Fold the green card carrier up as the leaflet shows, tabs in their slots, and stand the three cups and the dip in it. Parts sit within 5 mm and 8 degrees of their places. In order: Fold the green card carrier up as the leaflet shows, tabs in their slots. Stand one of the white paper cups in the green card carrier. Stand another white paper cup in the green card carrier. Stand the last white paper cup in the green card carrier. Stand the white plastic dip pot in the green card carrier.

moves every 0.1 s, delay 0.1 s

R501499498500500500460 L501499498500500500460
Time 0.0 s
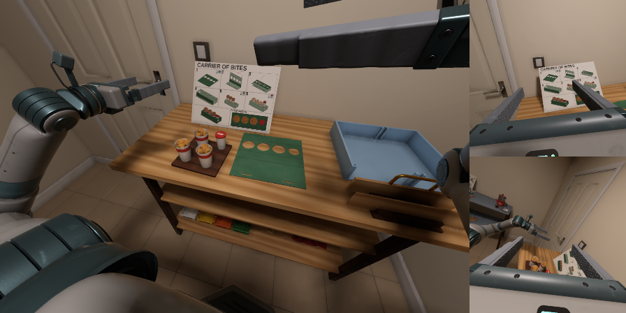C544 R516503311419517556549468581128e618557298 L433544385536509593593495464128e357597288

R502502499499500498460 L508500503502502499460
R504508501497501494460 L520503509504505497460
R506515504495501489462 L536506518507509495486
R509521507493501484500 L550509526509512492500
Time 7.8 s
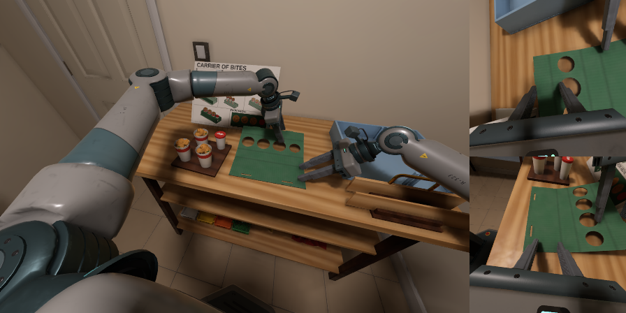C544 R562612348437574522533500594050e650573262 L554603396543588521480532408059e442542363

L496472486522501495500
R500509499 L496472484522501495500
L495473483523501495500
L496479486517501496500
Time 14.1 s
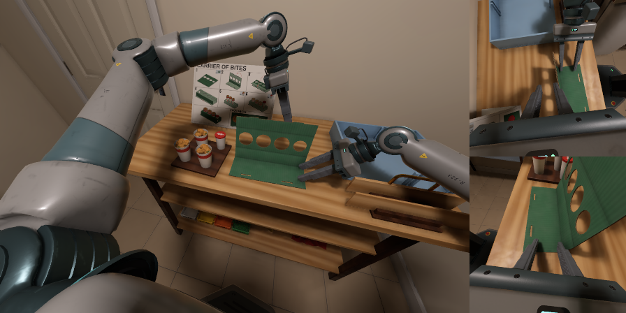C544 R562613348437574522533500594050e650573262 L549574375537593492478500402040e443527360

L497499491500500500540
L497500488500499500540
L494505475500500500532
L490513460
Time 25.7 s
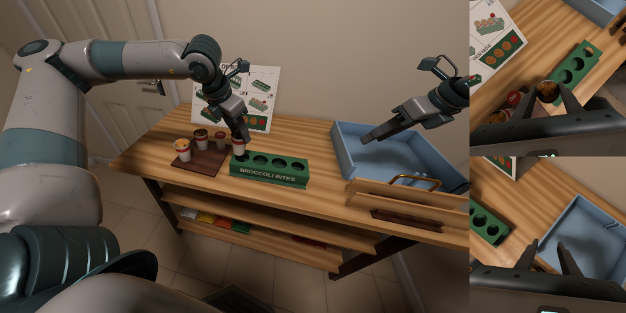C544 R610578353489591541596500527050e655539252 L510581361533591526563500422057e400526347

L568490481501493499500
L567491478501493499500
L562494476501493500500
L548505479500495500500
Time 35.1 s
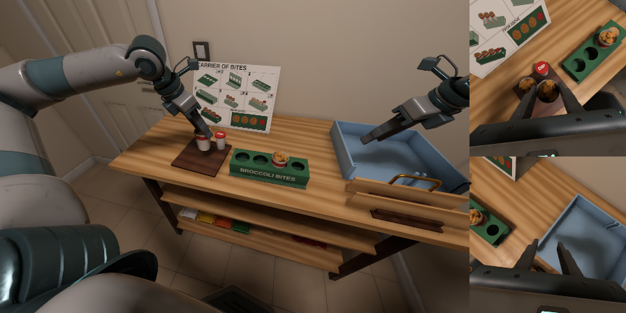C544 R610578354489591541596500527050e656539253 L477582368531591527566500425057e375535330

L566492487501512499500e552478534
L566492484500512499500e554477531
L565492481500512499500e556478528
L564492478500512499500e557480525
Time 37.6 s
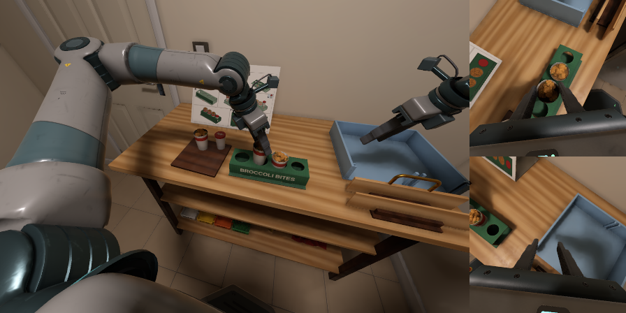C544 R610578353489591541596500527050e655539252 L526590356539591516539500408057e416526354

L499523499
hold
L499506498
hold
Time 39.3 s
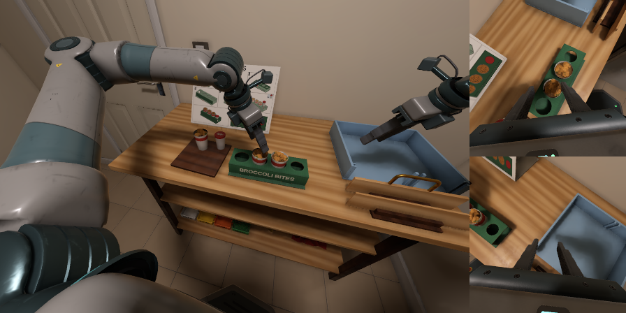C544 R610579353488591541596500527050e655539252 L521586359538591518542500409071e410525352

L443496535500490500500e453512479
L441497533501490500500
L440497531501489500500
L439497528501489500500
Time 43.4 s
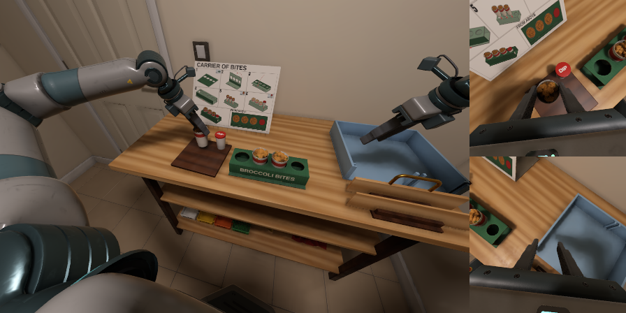C544 R610578353489591541596500527050e656539252 L468589384532590529568500427057e371542328

L508448494500501500500
L521459487500504500500
L538477479500508500500
L551492472500511500500e529482522
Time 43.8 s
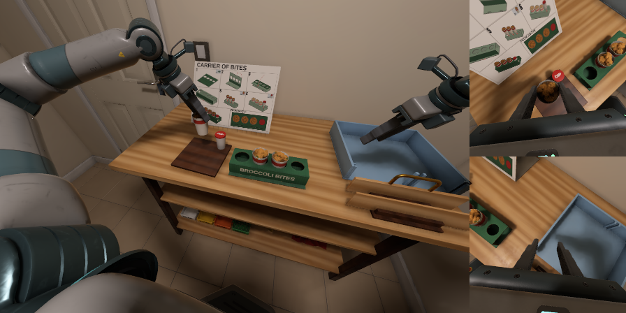C544 R610578354489591541596500527050e656539253 L472574383532590529566500425057e374535330

L559500468500512500500e534482525
L560503465500513500500e537482525
L559504463500513499500e538484524
L557507460500512499500
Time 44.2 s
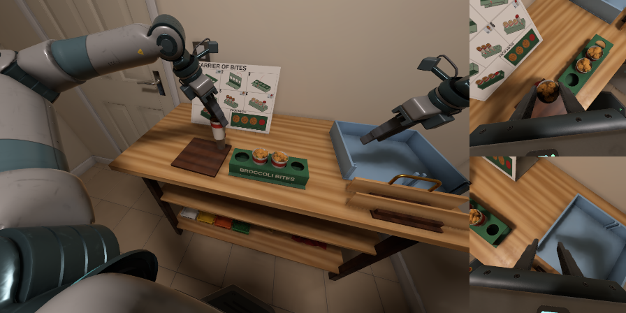C544 R610578353489591541596500527050e656539252 L491574373535590524556501417057e384530337

L554510459500512499500
L544516464500510499500
L529523475
L515523486
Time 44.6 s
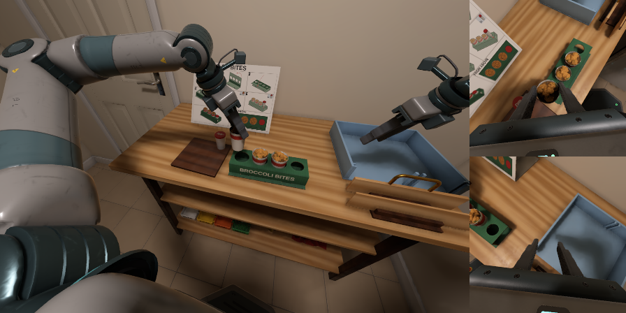C544 R610578353489591541596500527050e655539253 L507578361538590520545501411057e396526345

L505515494500502500500
hold
hold
L499500499500500500500
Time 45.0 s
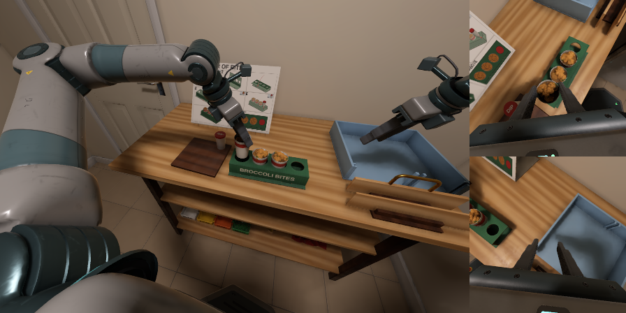C544 R610578353489591541596500527050e656539252 L510583359539590519543500410057e399528347

hold
L499501499
L499509499e500503501
L498520499e500508502
L498530499e499513503
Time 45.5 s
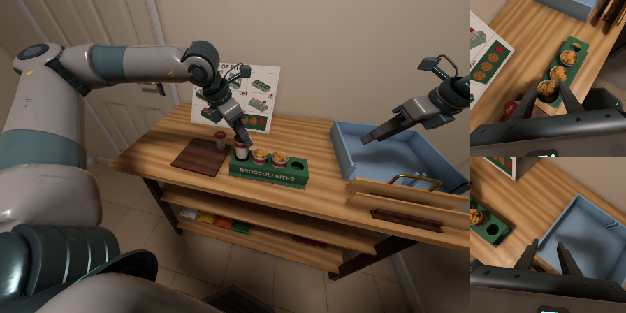C544 R610578353489591541596500527050e656539252 L510584359539590519543500410057e399528347

L499534499e500516504
L499530499
L499524498
L499514498
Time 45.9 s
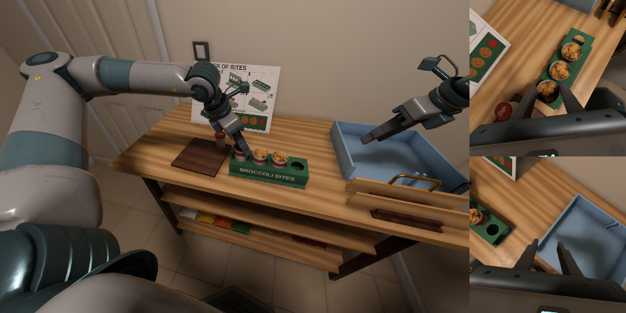C544 R610578353489591541596500527050e656539252 L510594359539590519543500410057e398532348

hold
hold
hold
hold
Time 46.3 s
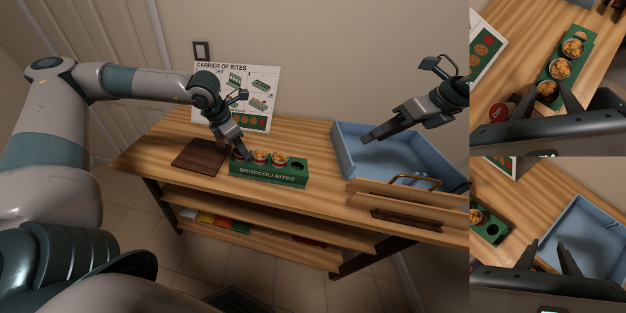C544 R610578353489591541596500527050e655539253 L509598359539590519543500410057e398534348

L500501499500500500514
hold
L500499499500500500500
hold
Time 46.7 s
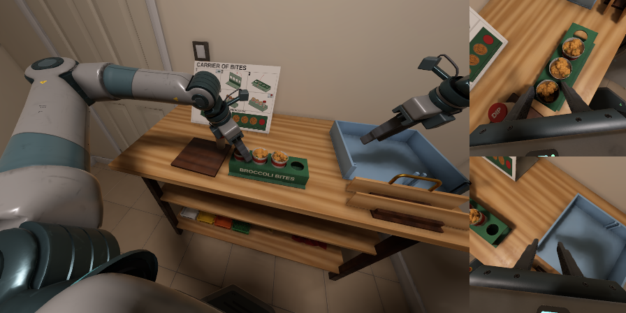C544 R610578353489591541596500527050e655539252 L509598359539590519543500410071e398534348

L500491499
L500480500
L497468504500499500500
L491459511500498500500
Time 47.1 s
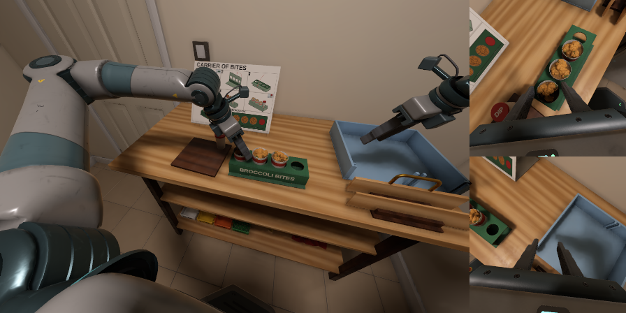C544 R610578353489591541596500527050e656539252 L509595359539590519543500410071e398533348

L480462522500496500500e486489489
L469474535500494499500e477497485
L461487545501492499500
L456495549501491499500
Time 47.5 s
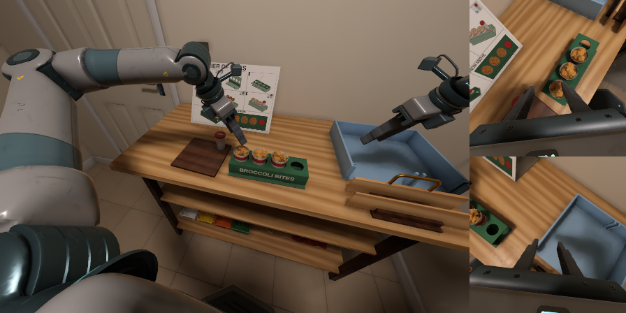C544 R610578353489591541596500527050e655539253 L503584367539590521547500412071e394530344

L458499546501492499500
L465503537501493500500
L475504524501495500500
L486503513
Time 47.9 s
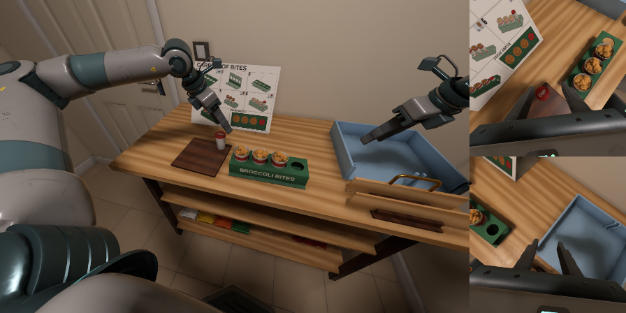C544 R610578353489591541596500527050e656539252 L490584382538589524555500416071e385534339

hold
hold
hold
hold
L500507500500500500488
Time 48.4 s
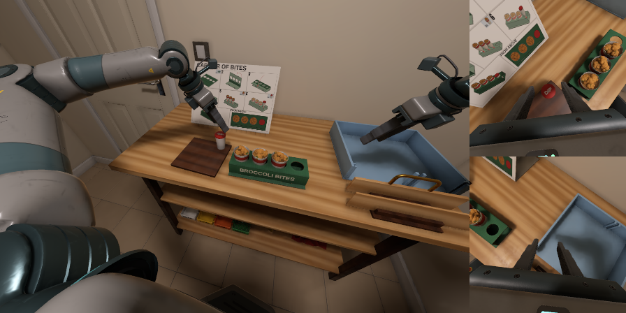C544 R610578353489591541596500527050e656539252 L487585384537589526556500417071e383536338

L499516501
L498525501
L498528501e499509501
L499524500e500506501
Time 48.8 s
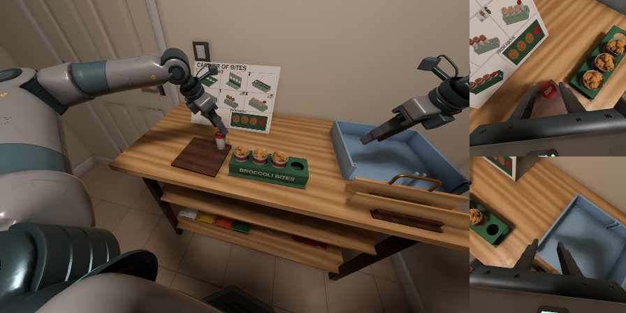C544 R610578353489591541596500527050e656539252 L487590385537589525556500417059e382538338

L500519499
L500511498
hold
hold
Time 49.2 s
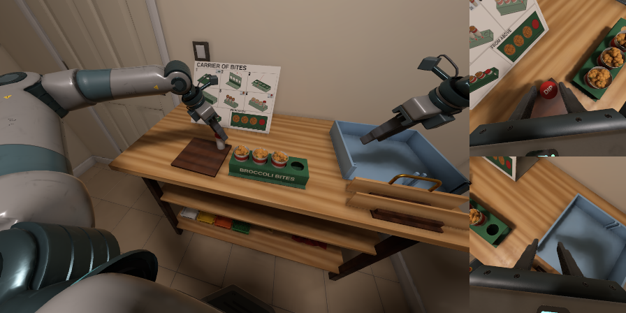C544 R610578353489591541596500527050e656539252 L487597385537589525556500417059e382539338

L500499499
hold
hold
L500499499500500500482
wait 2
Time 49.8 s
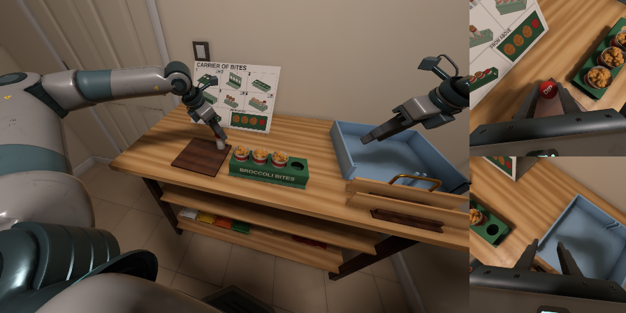C544 R610578353489591541596500527050e656539252 L487597385537589525556500417045e382539338

hold
L501492499
L502479498500500500496
L507464497500501500500
L514451495500502500500
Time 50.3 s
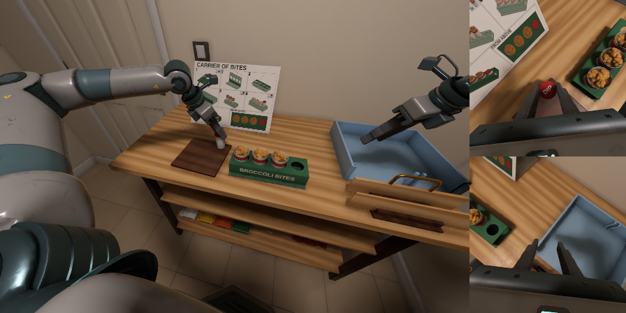C544 R610578353489591541596500527050e656539252 L487595385537589525556500417044e382539338

L524446493500504500500
L535445491500505500500e532469515
L546454486500507500500e541469519
L556468482500509500500e546472521
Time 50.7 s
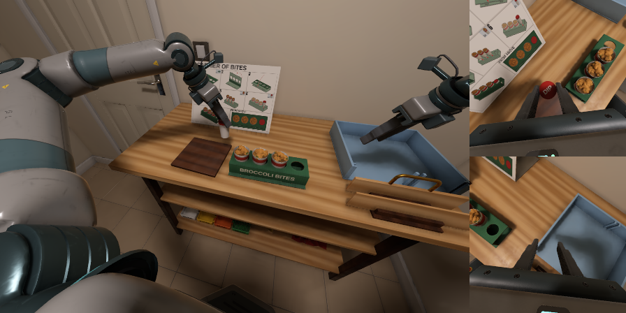C544 R610578353489591541596500527050e656539252 L494579383538589524553500415043e388532341

L562481477501510500500e550478522
L565491473500510500500e552483522
L565496470500510499500e553486520
L564498467500510499500e554488518
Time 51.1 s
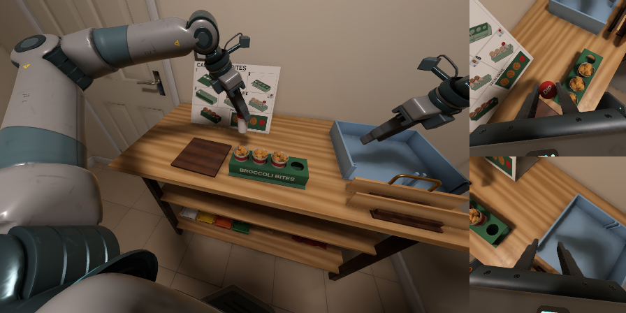C544 R610578353489591541596500527050e655539252 L512571377540590520544500410043e403523348

L562499465500510499500e553488515
L560499462500510499500
L558499459500511500500
L556498456500511500500
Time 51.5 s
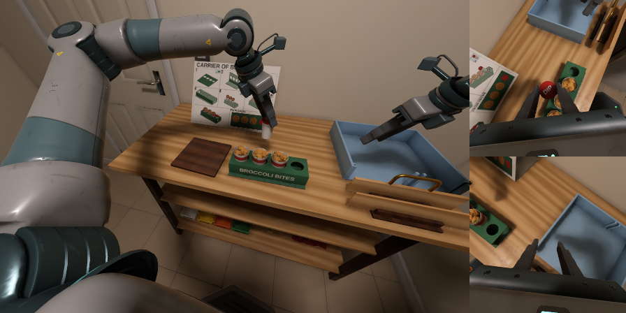C544 R610578353489591541596500527050e655539252 L533571367542589515534500406043e420519353

L554498455500511499500
L550501455500510499500e551493504
L539511463500508499500
L524523476
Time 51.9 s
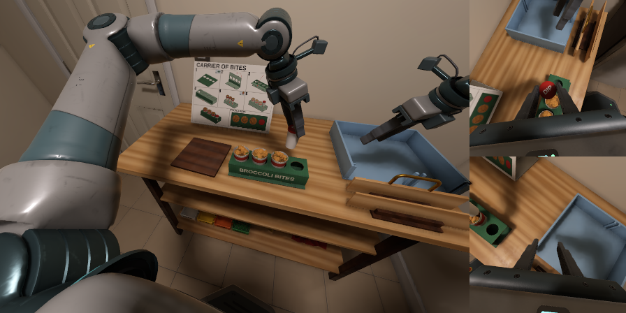C544 R610578353489591541596500527050e655539252 L552571353543589510522500403043e438516356

L510533488
L502536495
L499529498
L498517499
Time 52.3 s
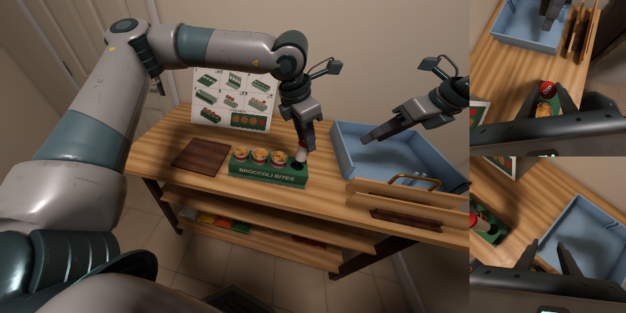C544 R610578353488591541596500527050e655539252 L558580347544589508518500402043e445519357

L499507499
hold
hold
hold
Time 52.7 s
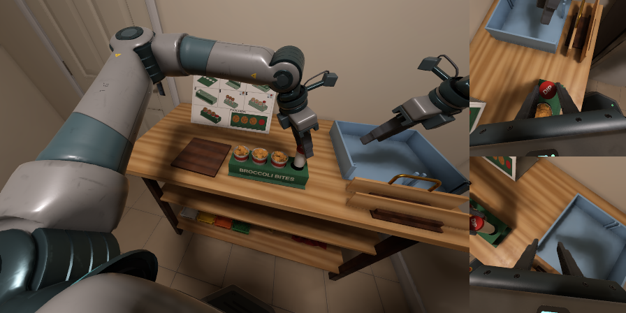C544 R610578353488591541596500527050e655539252 L558585347544589508518500402043e445521358

hold
hold
L498499500
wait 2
L497509500
L496520500
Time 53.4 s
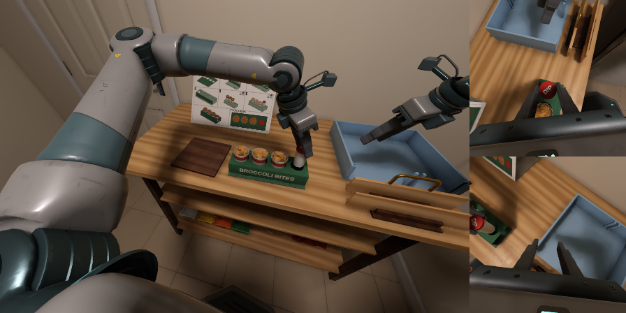C544 R610578353488591541596500527050e655539252 L558585347544589508518500402043e445522358

L496531500e500517505
L498534500e502517505
L499530499
L499524498
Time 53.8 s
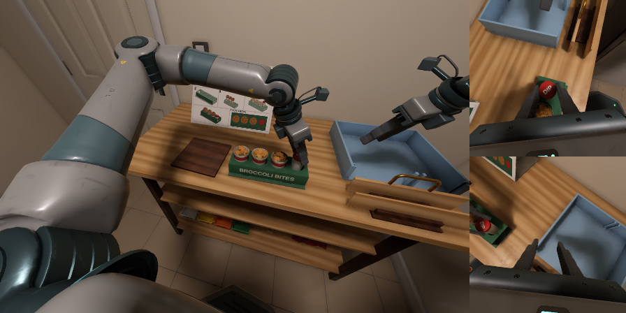C544 R610579353489591541596500527050e655539252 L557595348544589508518500402043e444526360

L499514498
hold
hold
hold
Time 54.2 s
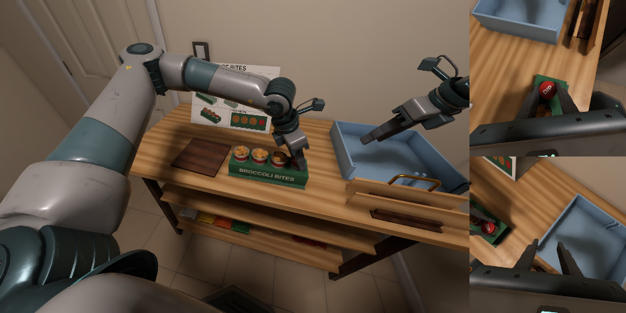C544 R610579353488591541596500527050e655539252 L557599347545589508518500402043e445529360

L498500500500500500516
hold
hold
L499499499
L500497499
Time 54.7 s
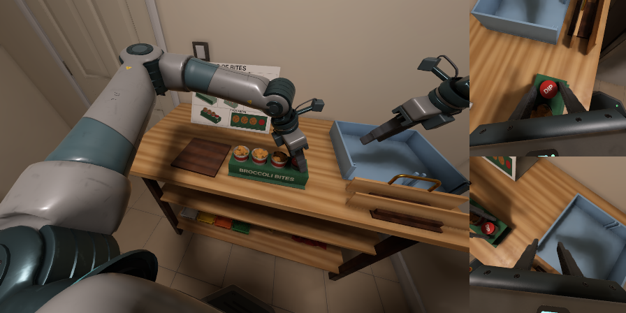C544 R610579353488591541596500527050e655539252 L557600348545589508518500402059e445529360

L500487499
L499474499
L496458497
L492447493
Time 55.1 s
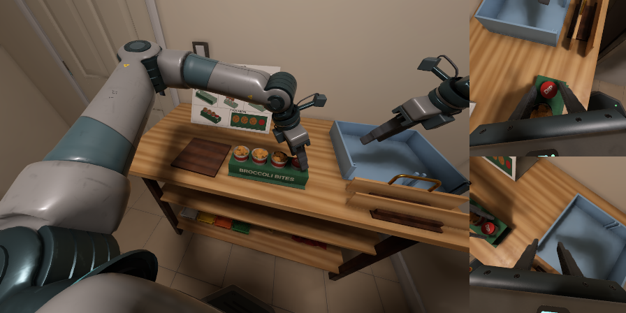C544 R610579353488591541596500527050e655539252 L557595348545589508518500402059e444528360

L484443486e487469489
L476445479e481468487
L470448474e476469486
L467452472
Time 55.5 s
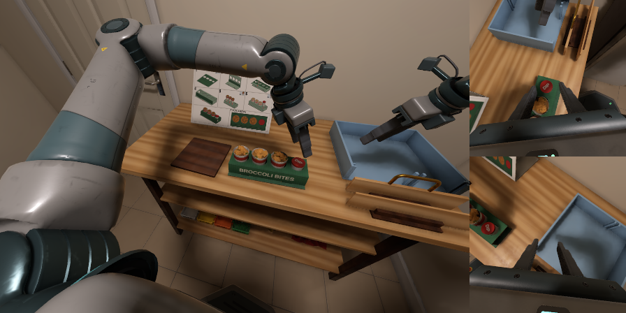C544 R610579353488591541596500527050e655539252 L552577343545589509518500402059e440518357

L470459474
L476468479
L485480486
L492489493
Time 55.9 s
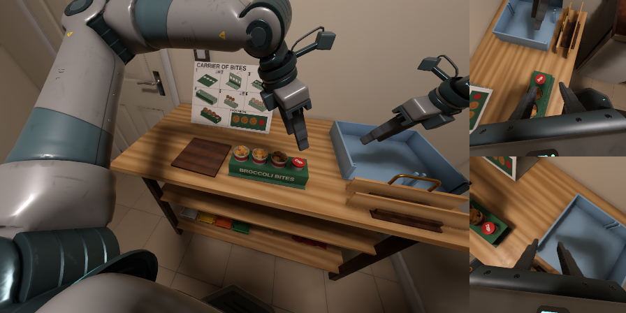C544 R610578353488591541596500527050e655539253 L543565335545589509518500402059e432510352

hold
hold
hold
hold
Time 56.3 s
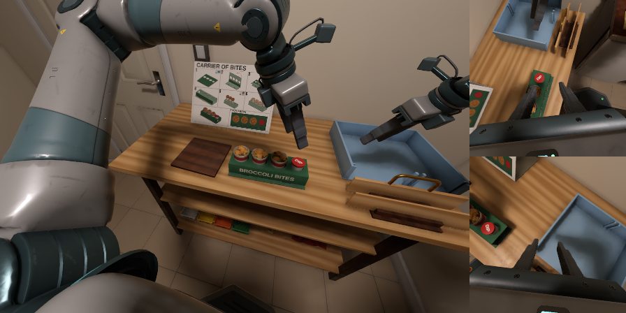C544 R610579353488591541596500527050e655539252 L542563334545589508518500402059e430509351

hold
hold
hold
hold
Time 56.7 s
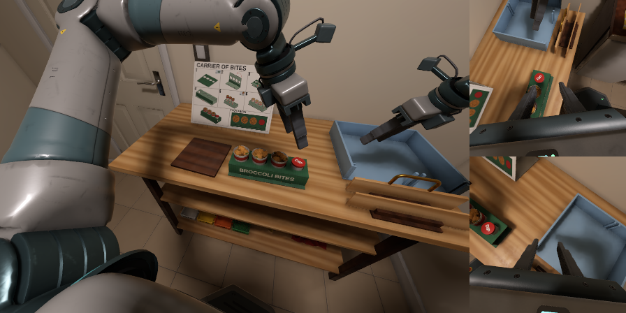C544 R610579353489591541596500527050e655539252 L542563334545589508518500402059e430509352

hold
hold
hold
hold
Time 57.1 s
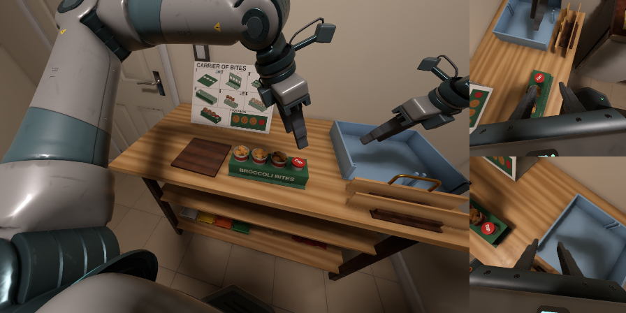C544 R610579353489591541596500527050e655539252 L542563334545589508518500402059e430509352

done
